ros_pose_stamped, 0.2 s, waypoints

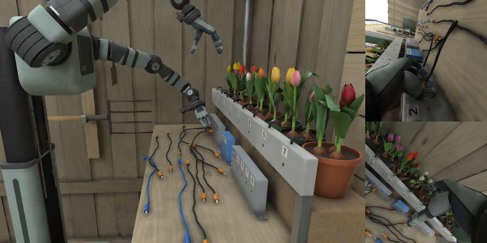R 549 81 1210, 0 0 -100, 100 0 0, 81, tips 13 -10 103, 18 89 104, 3 90 105, -11 90 102. L 585 262 846, 41 -14 -90, 4 99 -14, 12, tips 15 -21 90, 15 -56 92, 6 -36 60, -9 -35 52. Base. Camera 405 -891 1198, 5 96 -26, 100 -6 -1
right_pose: {position: {x: 0.5490, y: 0.0812, z: 1.2100}, orientation: {x: 0.707, y: 0.707, z: -0.001, w: 0.000}}
right_gripper: {position: 0.0806}
right_thumb: {thumb_x: 0.0125, thumb_y: -0.0103, thumb_z: 0.1033}
right_index: {index_x: 0.0178, index_y: 0.0890, index_z: 0.1043}
right_middle: {middle_x: 0.0033, middle_y: 0.0896, middle_z: 0.1053}
right_ring: {ring_x: -0.0106, ring_y: 0.0899, ring_z: 0.1022}
left_pose: {position: {x: 0.5847, y: 0.2623, z: 0.8455}, orientation: {x: 0.005, y: 0.975, z: -0.071, w: 0.208}}
left_gripper: {position: 0.0122}
left_thumb: {thumb_x: 0.0148, thumb_y: -0.0213, thumb_z: 0.0902}
left_index: {index_x: 0.0148, index_y: -0.0559, index_z: 0.0920}
left_middle: {middle_x: 0.0057, middle_y: -0.0363, middle_z: 0.0598}
left_ring: {ring_x: -0.0086, ring_y: -0.0348, ring_z: 0.0521}
base: {forward: 0.0000, left: 0.0000, turn_left: 0.000}

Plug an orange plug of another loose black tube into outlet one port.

right_pose: {position: {x: 0.5496, y: 0.0814, z: 1.2095}, orientation: {x: 0.707, y: 0.707, z: -0.002, w: 0.000}}
left_pose: {position: {x: 0.5852, y: 0.2623, z: 0.8455}, orientation: {x: 0.005, y: 0.976, z: -0.071, w: 0.208}}
left_gripper: {position: 0.0092}
left_thumb: {thumb_x: 0.0146, thumb_y: -0.0234, thumb_z: 0.0904}
left_index: {index_x: 0.0149, index_y: -0.0558, index_z: 0.0922}
left_middle: {middle_x: 0.0057, middle_y: -0.0365, middle_z: 0.0612}
left_ring: {ring_x: -0.0086, ring_y: -0.0341, ring_z: 0.0552}
base: {forward: -0.0001, left: 0.0000, turn_left: 0.000}
